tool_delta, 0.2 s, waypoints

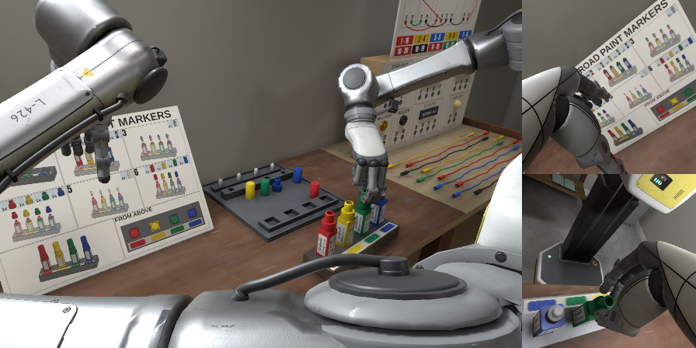R 237 397 731, -1 100 -1, 8 -1 -100, 22, tips 15 32 134, 25 70 135, 6 70 135, -11 46 62. L -250 256 559, 0 100 0, 61 0 -79, 104, tips 9 10 133, 25 -112 135, 7 -113 135, -11 -113 131. Base. Camera 530, 1 44 90, 100 -3 0

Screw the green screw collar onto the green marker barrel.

R500501500500501441505t500498500i500502500m501503500r500498507 L500500500500500500500 B500500500
